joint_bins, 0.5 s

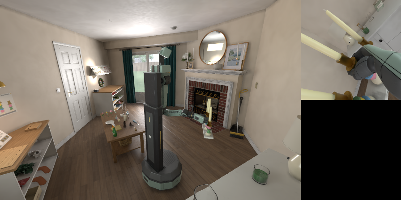R joints 85 -11 117 36 -34 62, 250 -516 262, 88 -47 -9, -48 -85 -22, 0, tips 18 52 146, 29 68 149, 8 66 147, -14 52 67. Torso joints 685. Base. Camera -992 -1114 853, 58 77 -29, 79 -61 -4

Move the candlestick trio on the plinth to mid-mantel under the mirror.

128 128 128 128 128 128 0 128 128 128 128 128 128 128 128 128 128 128 128 128 156 128 134
